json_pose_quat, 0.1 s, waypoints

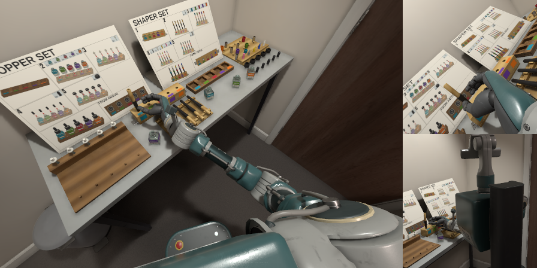R 591 88 91, 45 89 -11, 89 -44 4, 23, tips 15 29 124, 23 67 125, 6 66 125, -10 40 65, -21 39 59. Base. Camera 121 -20 533, 53 -14 -83, -25 -97 0
{"arm": {"position": [0.591, 0.088, 0.091], "rotation": [0.338, -0.626, -0.405, -0.574], "gripper": 0.023, "thumb": [0.015, 0.029, 0.124], "index": [0.023, 0.067, 0.125], "middle": [0.006, 0.066, 0.125], "ring": [-0.010, 0.040, 0.065], "little": [-0.021, 0.039, 0.059]}, "base": [0.000, 0.000, 0.000]}

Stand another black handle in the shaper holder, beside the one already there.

{"arm": {"position": [0.589, 0.082, 0.093], "rotation": [0.333, -0.595, -0.477, -0.554], "gripper": 0.025, "thumb": [0.015, 0.027, 0.124]}}
